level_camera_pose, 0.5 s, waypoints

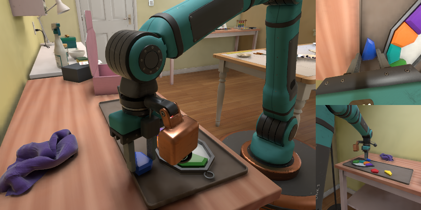R -40 295 378, 0 100 0, 75 0 66, 44. Camera 326, -1 40 91, 100 1 0
R490574345500600500575500566044

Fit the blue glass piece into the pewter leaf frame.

R496565350500600500599500512038
